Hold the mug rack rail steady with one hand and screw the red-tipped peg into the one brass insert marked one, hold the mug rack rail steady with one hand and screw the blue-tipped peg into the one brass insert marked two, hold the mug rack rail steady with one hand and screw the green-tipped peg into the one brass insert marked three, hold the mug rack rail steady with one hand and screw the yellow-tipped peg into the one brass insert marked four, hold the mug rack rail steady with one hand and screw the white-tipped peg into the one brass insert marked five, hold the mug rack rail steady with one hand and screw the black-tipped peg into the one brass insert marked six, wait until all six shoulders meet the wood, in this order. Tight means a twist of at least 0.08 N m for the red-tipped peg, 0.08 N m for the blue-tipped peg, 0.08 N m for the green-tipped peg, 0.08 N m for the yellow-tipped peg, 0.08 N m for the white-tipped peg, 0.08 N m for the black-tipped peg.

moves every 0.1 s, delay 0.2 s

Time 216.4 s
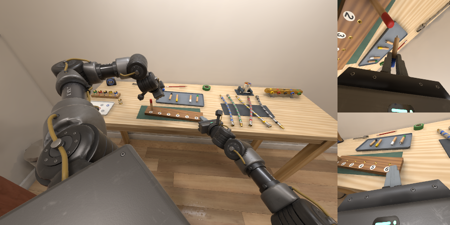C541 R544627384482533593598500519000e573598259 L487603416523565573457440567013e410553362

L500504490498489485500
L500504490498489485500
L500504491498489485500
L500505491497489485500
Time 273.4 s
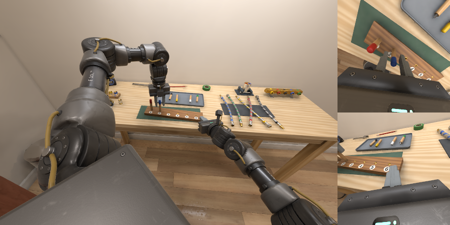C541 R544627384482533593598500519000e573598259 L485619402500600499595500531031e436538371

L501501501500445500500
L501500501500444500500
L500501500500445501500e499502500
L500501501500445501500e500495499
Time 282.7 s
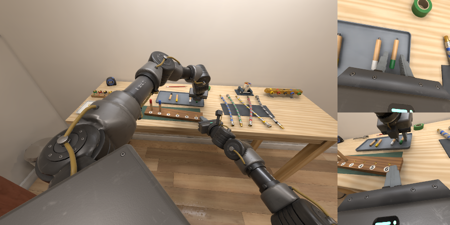C541 R544627384482533593598500519000e573598259 L548631436515579560597500476031e487551371

L499500498514500497500e488512505
L499500500510500498500
L500500500506500498500
L501501500503500499500
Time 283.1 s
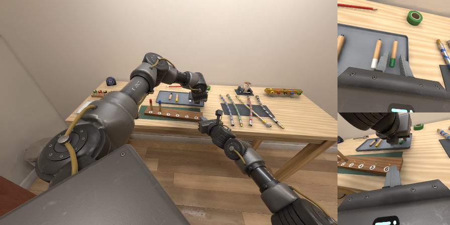C541 R544627384482533593598500519000e573597259 L548630435518565574597500476031e482553372

hold
hold
L500501501
hold
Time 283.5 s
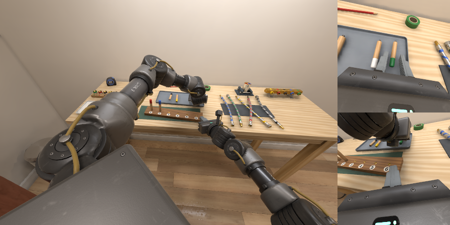C541 R544627384482533593598500519000e573598259 L548630435520558579597500476031e481554372

hold
L500501501
L500501502
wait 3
L501503501
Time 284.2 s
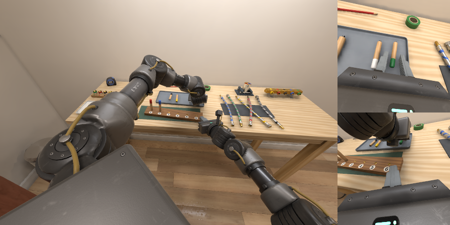C541 R544627384482533593598500519000e573598259 L548630435520558579597500476031e481554372

L501504501
L501505501
L501504501499501500500
hold
L500501501
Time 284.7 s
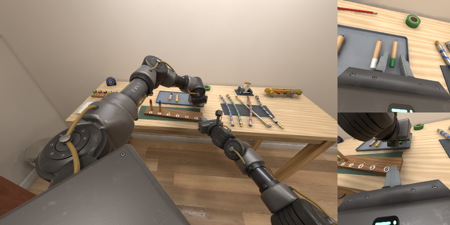C541 R544627384482533593598500519000e573598259 L548631435520558579597500476031e482555372

hold
L500501501500500500493
hold
hold
L501501501500500500493
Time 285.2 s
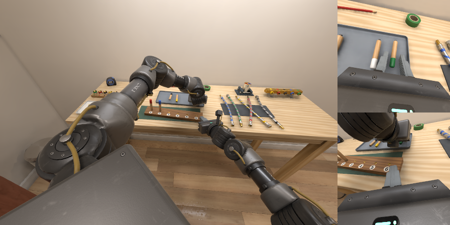C541 R544627384482533593598500519000e573598259 L548631435520559578597500475031e481555372

hold
L501501500500500500493
hold
L500501501500500500495
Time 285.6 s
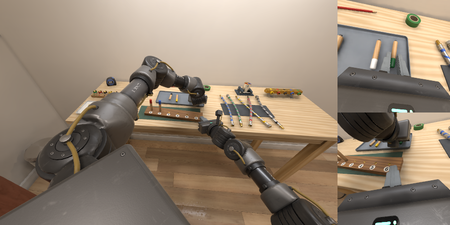C541 R544627384482533593598500519000e573598259 L548632435520559578597500475017e481555372

L500501501
L500501501500500501495
L500497501500500500504
L500490501
L500485501
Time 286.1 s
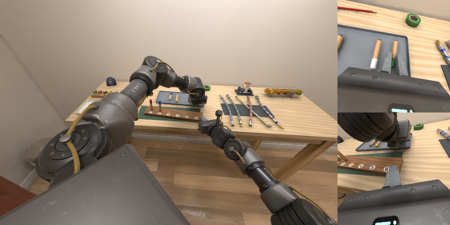C541 R544627384482533593598500519000e573598259 L548631435520559578597500475013e482555372

L500483500
L501487500
L501494501
hold
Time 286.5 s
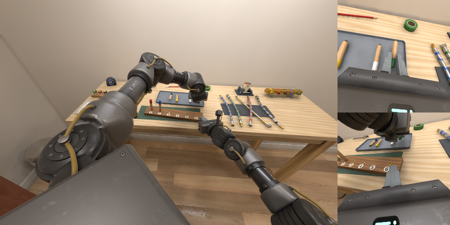C541 R544627384482533593598500519000e573598259 L548625435521558579597500475013e480552373

L501501501
hold
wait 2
L500499500499501503500
L499496500499502506500
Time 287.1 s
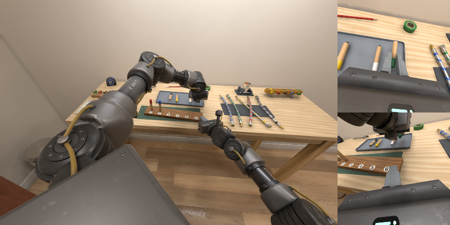C541 R544627384482533593598500519000e573598259 L548624435520558579597500475013e480551373

L497492498499503510500
L495490497499505514500
L493490496498506517500
L491490495498507518500
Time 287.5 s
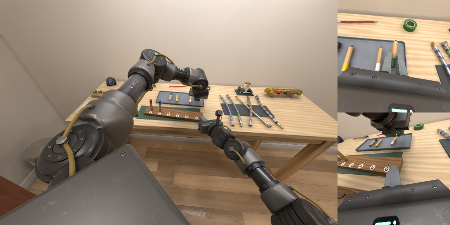C541 R544627384482533593598500519000e573598259 L548622435518561577596508472013e481549372

L490491493497507518500
L488492492497507518500
L488493492497508517500e499494499
L487495492496508517500
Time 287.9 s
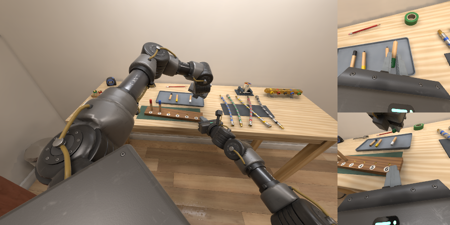C541 R544627384482533593598500519000e573598259 L544618432510566574588530462013e483543371

L487496492495508517500
L487495491495508517500
L487496490495508516500
L487496490495509516500
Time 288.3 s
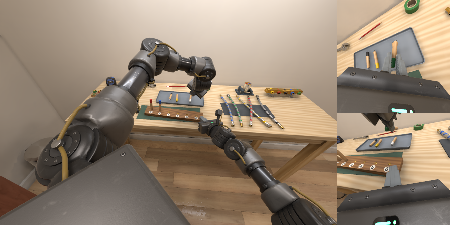C541 R544627384482533593598500519000e573597259 L538614428500572570570550449013e484540370

L487497491495509516500e505488496
L487498491494509516500e505488496
L487497490493509516500e503491497
L486498490493509516500e502492497
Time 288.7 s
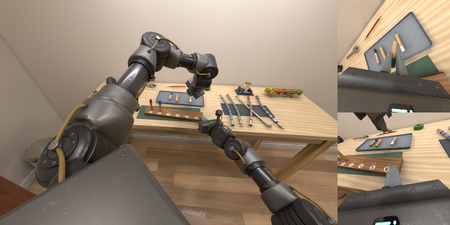C541 R544627384482533593598500519000e573597259 L532612424491575566549560437013e484535369

L486498491493509515500
L486498491492509515500
L486499490492510514500
L486499490492510514500e502491497
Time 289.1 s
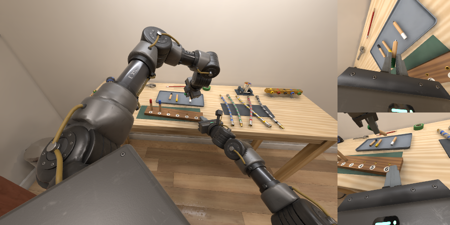C541 R544627384482533593598500519000e573597259 L526611419482578559525562426013e485532368

L486499490491510514500e503492497
L487499490491510514500e503491496
L486500490491510513500e504489495
L486500490490510513500e505489495
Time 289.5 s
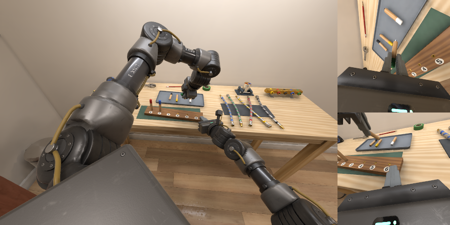C541 R544627384482533593598500519000e573597259 L520610415474581553501555417013e486528367

L486500490490510513500e503492496
L486500489489510513500e504492496
L486500489489510512500e505489494
L487501490489510512500
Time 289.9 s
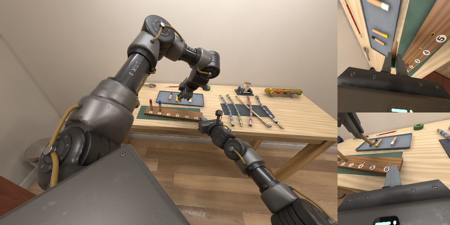C541 R544627384482533593598500519000e573597259 L513610410466582547478541412013e487524365

L487502490489510511500
L486502490488510511500
L485502490488510511500
L486503490488509510500
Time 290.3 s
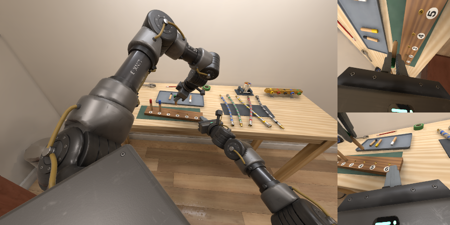C541 R544627384482533593598500519000e573598259 L507610405459582539459521411013e488521364

L488506490490508508500
L488508491493506505500
L491507494496503503500
L495505497
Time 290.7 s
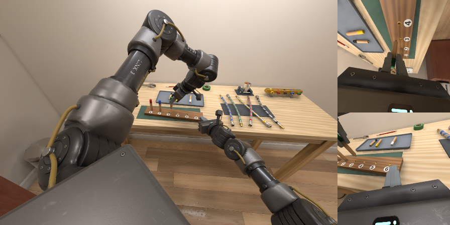C541 R544627384482533593598500519000e573597259 L501612401452582532446501416013e488521364

hold
L500502500
hold
hold
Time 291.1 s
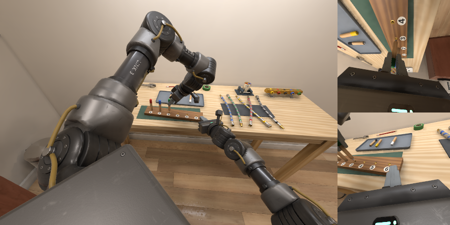C541 R544627384482533593598500519000e573597259 L499613399451581531444499417013e487522364

L500501501
L500502501500501500500
L500504501
L499505500
L500505500
L500505501
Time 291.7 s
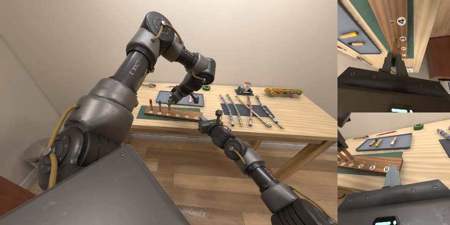C541 R544627384482533593598500519000e573597259 L499614399452581532444499417013e486522365

L501504501501500500500
L500503501501501500500
L500502501500508500500
L500502501499515500500
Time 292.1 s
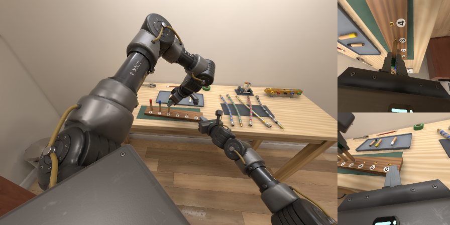C541 R544627384482533593598500519000e573597259 L499616399452581532444499417013e487523365

L500502500499518500500
L500502500499519500500
L500502500499519500500
L500502500499517500500
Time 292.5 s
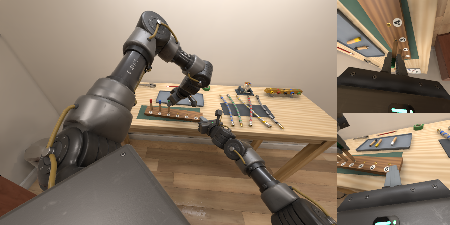C541 R544627384482533593598500519000e573598259 L499616400457581539432500426013e483522366

L500502500499511500500
hold
hold
L500502501499500500514
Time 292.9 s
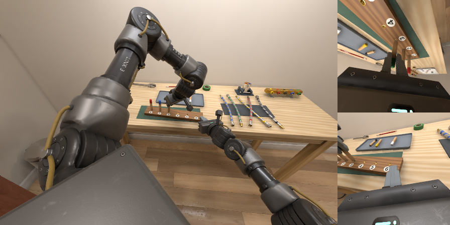C541 R544627384482533593598500519000e573598259 L499616399469581550415500447013e476520366

L500502501499500500510
hold
hold
L501501500499500500500
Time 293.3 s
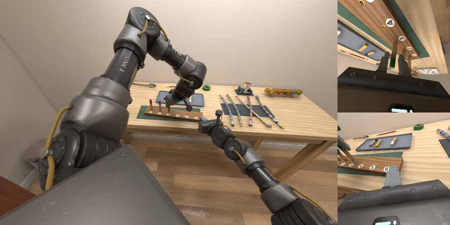C541 R544627384482533593598500519000e573597259 L499616399469581550415500448023e476520366

L500501500497500499500
L500501501495500497500
L500501502491500494500
L500501502488500492500
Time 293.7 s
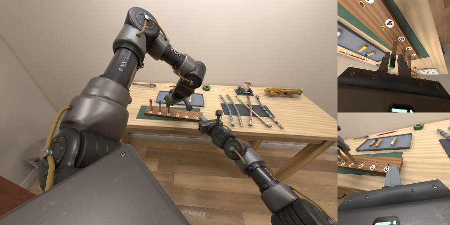C541 R544627384482533593598500519000e573597259 L499616399470583547415499448023e475520367

L499501501486500491500
L500501501484500490500
L501500501484500489500e467513505
L501500501484500490500
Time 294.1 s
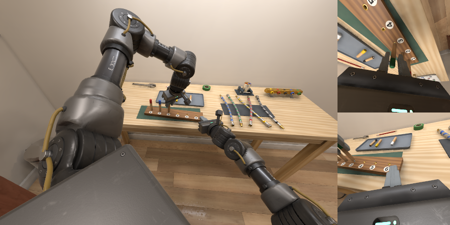C541 R544627384482533593598500519000e573597259 L499616399480593531415499448023e464520368

L500500501485500490500
L500500501486500491500
L500500501490500493500
L500500501493500496500
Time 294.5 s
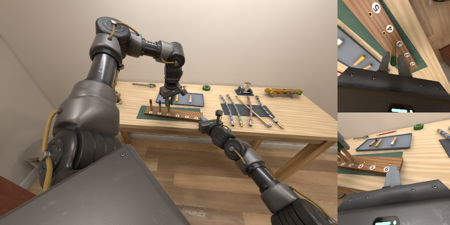C541 R544627384482533593598500519000e573598259 L499616399493599511415500448023e452525370

hold
hold
L501501501500500500500
hold
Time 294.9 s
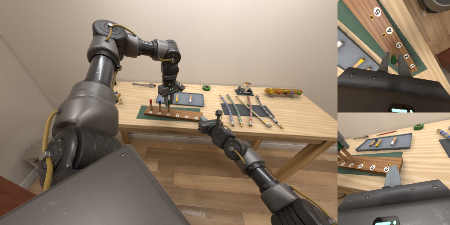C541 R544627384482533593598500519000e573598259 L499616400500600500415500448023e449527370

L500501501500496500500
L500501500500477500500
L500501500500456500500
L501501501500445500500
L500501501500443500500
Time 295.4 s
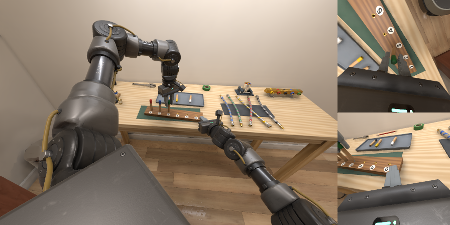C541 R544627384482533593598500519000e573598259 L499616400500600500422500437023e448528370

L500501501500444500500
L501500501500444500500
L501500501500443500500
L501501500500444500500e499505501
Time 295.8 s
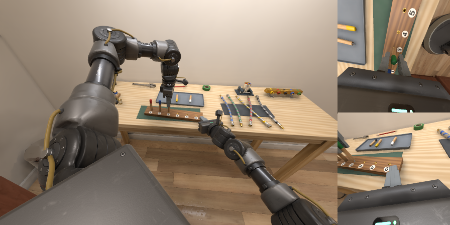C541 R544627384482533593598500519000e573598259 L498616400500600500493500400023e447531371

L500501500500444500500
L500501501500444500500
L500501501500443500500e499497499
L501501501500443500500
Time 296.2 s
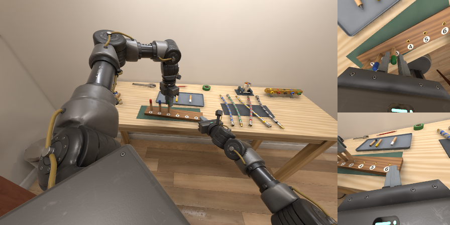C541 R544627384482533593598500519000e573597259 L499616399500600500569500428023e447534372

L501500500500444500500
L500501501500444500500e500500500
L500501501500443500500e501495499
L501500501500443500500
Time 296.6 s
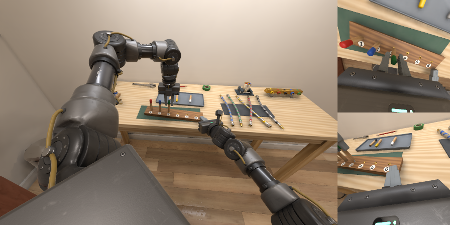C541 R544627384482533593598500519000e573597259 L499616400500600500600500502023e446534372

L501501500500444500500
L500501501500444500500e501500500
L500501501499444500500e502495499
L501500501500444500500
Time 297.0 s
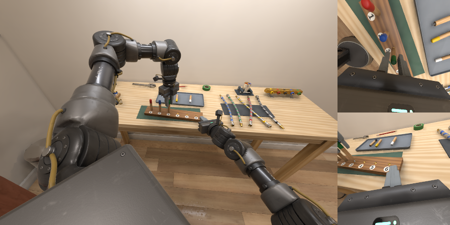C541 R544627384482533593598500519000e573597259 L499616400500600501565499576023e446534372

L500501500500443500500
L500501500500447500493e500499500
L500501501500467500500
L501500501500490500500
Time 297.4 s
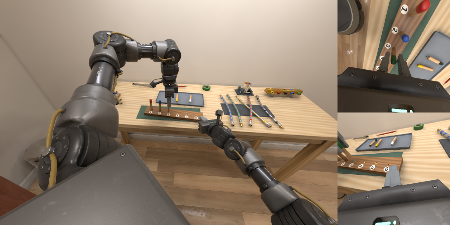C541 R544627384482533593598500519000e573597259 L499616400500600500487500599023e446534372

L501501500499519500494e501496499
L500501501499541500500
L500501501500552500495
L500501501500553500500e501493498
